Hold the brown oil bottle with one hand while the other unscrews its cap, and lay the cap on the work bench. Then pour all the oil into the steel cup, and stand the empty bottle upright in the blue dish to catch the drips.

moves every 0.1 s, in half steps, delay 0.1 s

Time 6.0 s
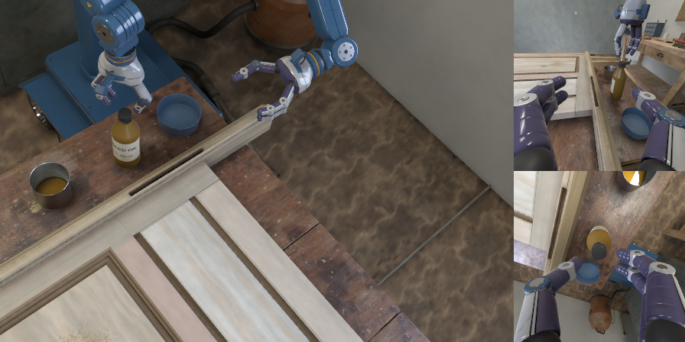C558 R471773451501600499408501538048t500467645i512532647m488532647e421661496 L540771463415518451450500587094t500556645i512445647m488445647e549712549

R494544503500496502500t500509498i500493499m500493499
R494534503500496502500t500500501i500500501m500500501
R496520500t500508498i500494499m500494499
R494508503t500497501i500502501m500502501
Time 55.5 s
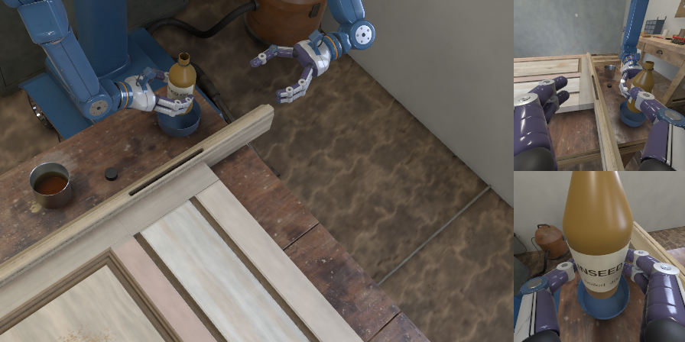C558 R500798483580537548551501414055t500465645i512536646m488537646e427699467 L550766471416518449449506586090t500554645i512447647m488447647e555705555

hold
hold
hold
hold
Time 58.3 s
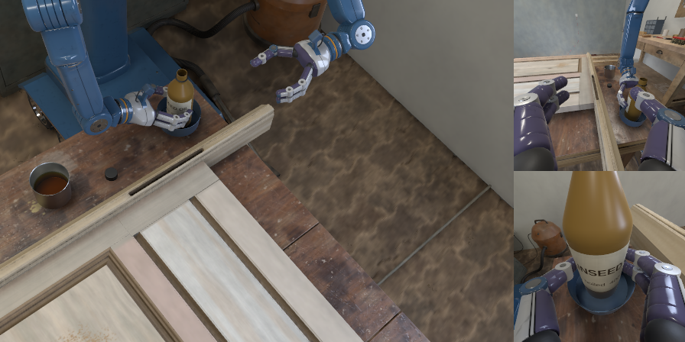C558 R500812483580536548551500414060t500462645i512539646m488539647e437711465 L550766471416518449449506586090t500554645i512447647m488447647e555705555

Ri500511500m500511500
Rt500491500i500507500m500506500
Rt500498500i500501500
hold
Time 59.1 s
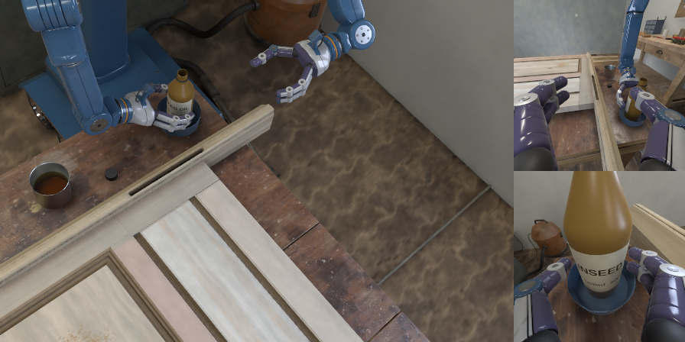C558 R500812483580536548551500414082t500450645i512549647m488549647e437711465 L550766471416518449449506586090t500554645i512447647m488447647e555705555

R487496495t500497500i500503500m500503500
R475490489t500491500i500509500m500509500
R456482479
R443474470
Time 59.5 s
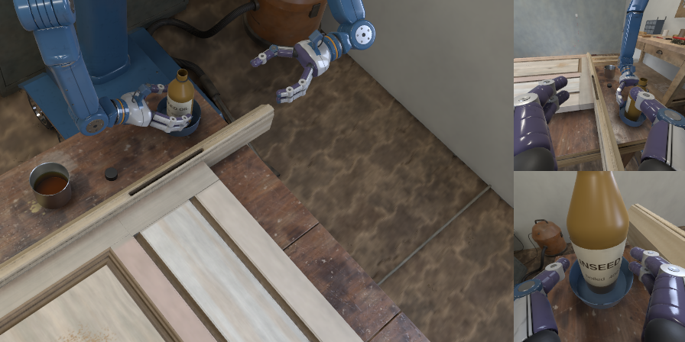C558 R497811481580536548551500414092t500445645i512554647m488554647e433711464 L550766471416518449449506586090t500554645i512447647m488447647e555705555

R434466463
R432458463500500500500
R432450465
R434448469
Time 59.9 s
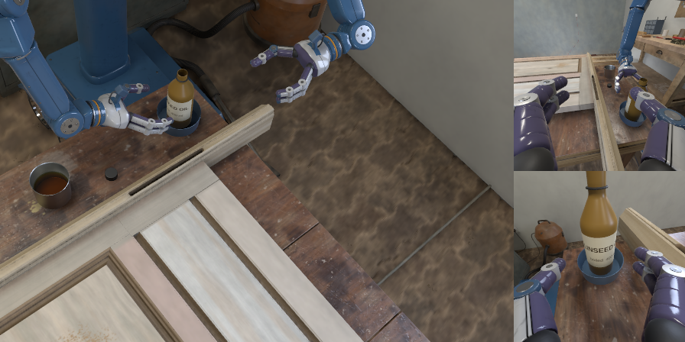C558 R485804474581535547551499414099t500441645i512558647m488558647e412708464 L550766471416518449449506586090t500554645i512447647m488447647e555706555

R441452474
R450458479502498502500
R463468488
R473478493
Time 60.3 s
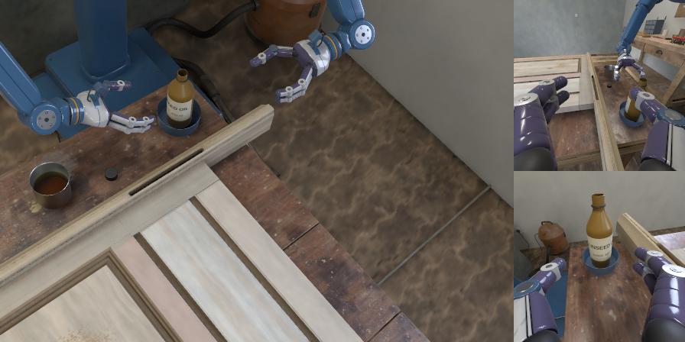C558 R475796468581535548551500414100t500441645i512558647m488558647e389709470 L549766471416518449449506586090t500554645i512447647m488447647e555706555

hold
R486490503
hold
hold
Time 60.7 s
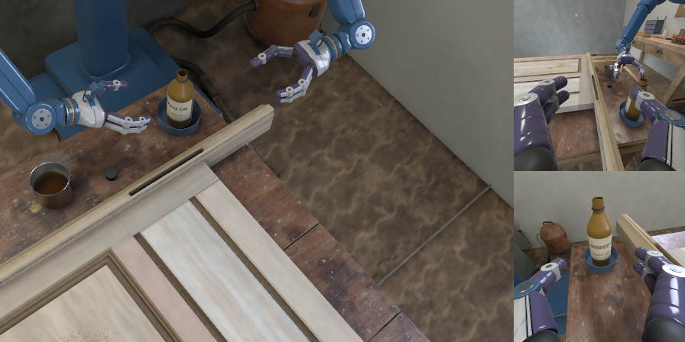C558 R474795467580535548552500414100t500441645i512558647m488558647e385710471 L550766471416518449449506586090t500554645i512447647m488447647e555705555

hold
hold
hold
hold
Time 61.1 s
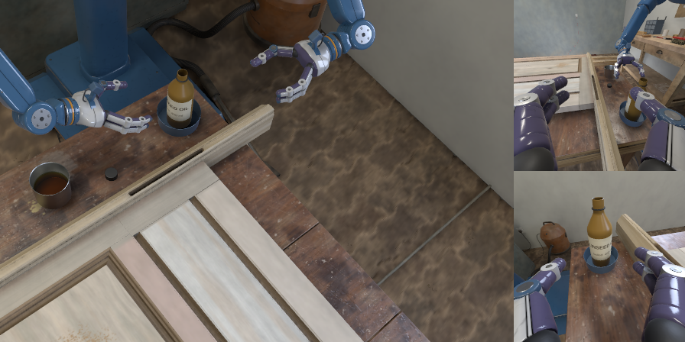C558 R474795467580535548552500414100t500441645i512558647m488558647e385710471 L550766471416518449449506586090t500554645i512447647m488447647e555705555

hold
hold
hold
hold
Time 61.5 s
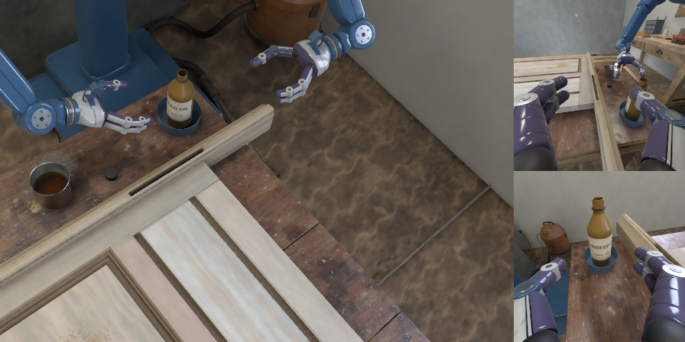C558 R474795467580535548552500414100t500441645i512558647m488558647e385710471 L550766471416518449449506586090t500554645i512447647m488447647e555705555

hold
hold
hold
hold
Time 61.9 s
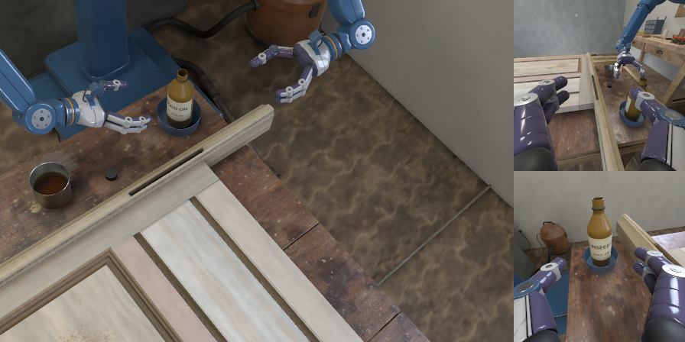C558 R474795467580535548552500414100t500441645i512558647m488558647e385710471 L550766471416518449449506586090t500554645i512447647m488447647e555705555

hold
hold
hold
hold
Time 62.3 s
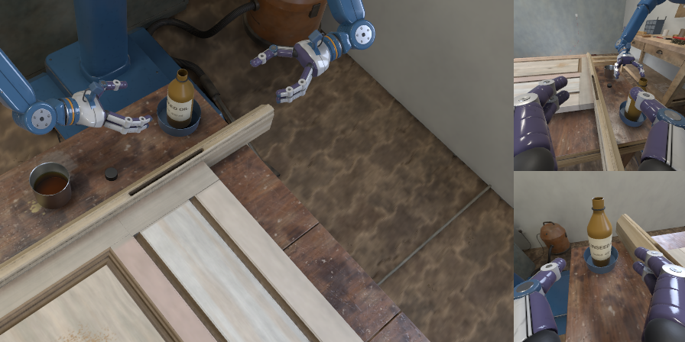C558 R474795467580535548552500414100t500441645i512558647m488558647e385710471 L550766471416518449449506586090t500554645i512447647m488447647e555705555

done
